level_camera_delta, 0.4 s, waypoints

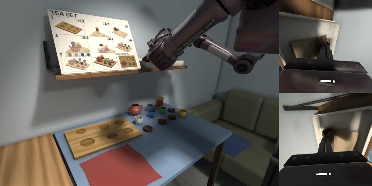R 209 78 1150, -48 64 60, 39 77 -51, 2. L 53 86 1037, -48 64 60, -40 -77 50, 3. Base. Camera 502, 1 31 95, 100 -5 0

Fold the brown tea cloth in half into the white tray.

R512516484500500499498 L511513486500500500497 B500500500
